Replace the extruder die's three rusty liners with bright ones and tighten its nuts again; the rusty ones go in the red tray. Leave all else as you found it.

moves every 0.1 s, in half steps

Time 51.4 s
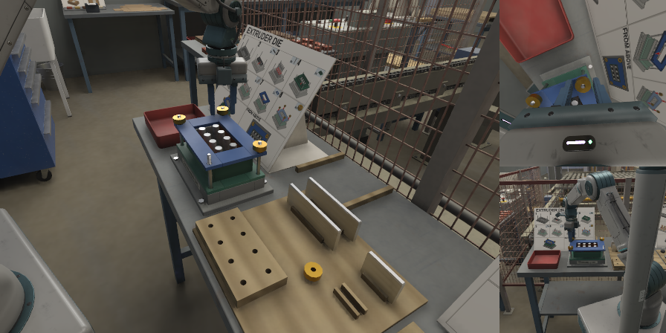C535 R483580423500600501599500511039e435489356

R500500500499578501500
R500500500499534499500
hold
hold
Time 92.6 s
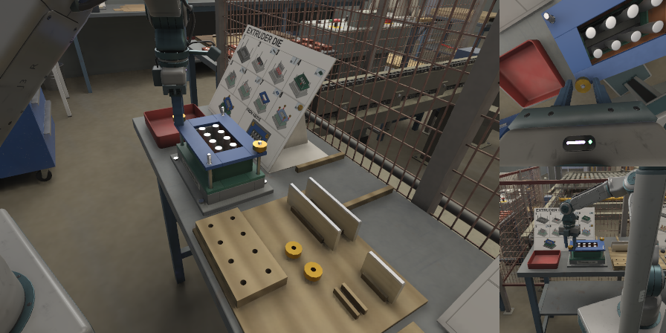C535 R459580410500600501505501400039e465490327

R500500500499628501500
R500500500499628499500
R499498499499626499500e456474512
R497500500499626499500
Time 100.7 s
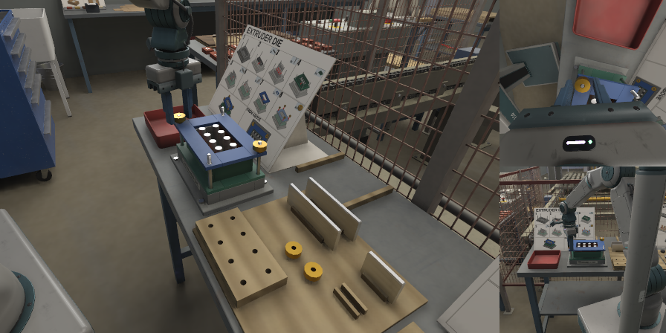C535 R458580410500600500576500565039e432477338

R500500500500626500500e483498508
R500500500500600500500
R500500500500554500500
hold
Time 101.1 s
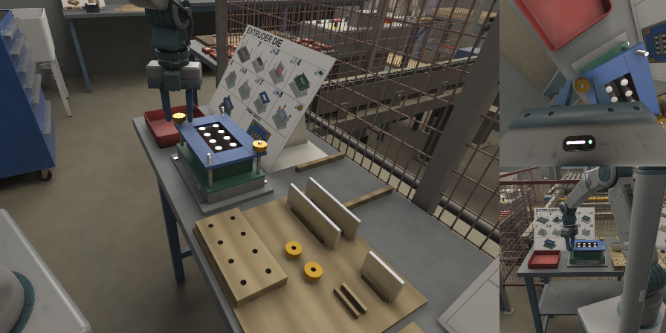C535 R459580410500600501600500503039e429477339

hold
R500500500500500500500
hold
hold
R500498500500454500479
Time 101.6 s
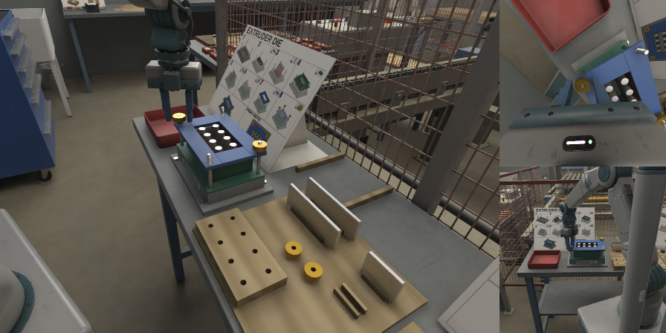C535 R458580410500600501600500503039e429477339

R500498500500406500500
R501500499500380500500
R501500499500380500500
R501500499500380500500
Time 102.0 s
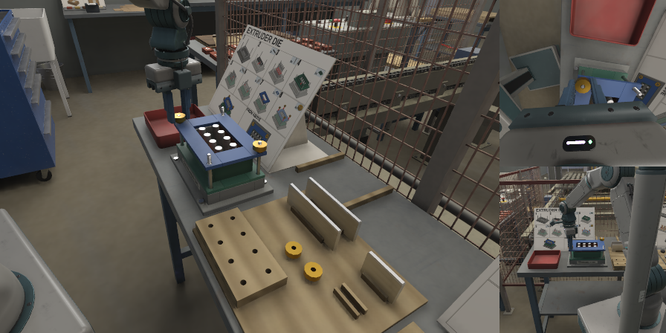C535 R458579410500600500567500574029e432477338

R503498500501378501500e529504487
R503498500501378501500
R503498500503378500500
R503496500503380500500
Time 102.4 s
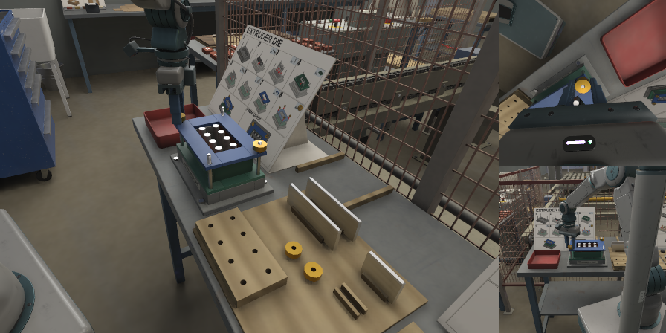C535 R458579410500600500489500599029e437478336

R503496500503380500500
R504494502503380500500e531506487
R503494503503378500500
R503494503503378500500
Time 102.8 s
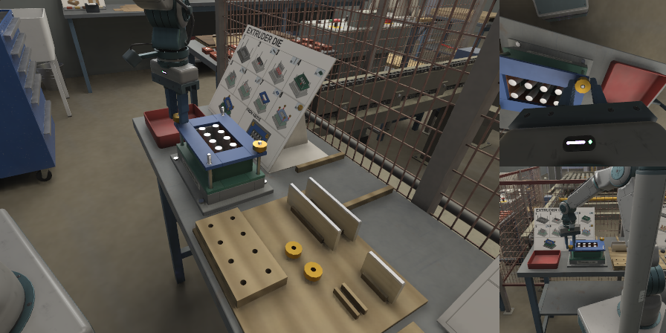C535 R458579410500600500419500559029e443479333

R503492503503380500500
R503492503503380500500
R503492503503378500500e539514485
R501492504501378501500
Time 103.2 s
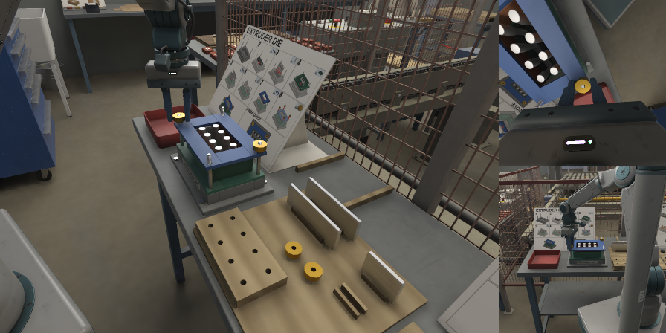C535 R458579409500600500402500480029e449481331

R500492503501380501500
R500492503501380501500
R500492503501386501500
R501498501501424501500
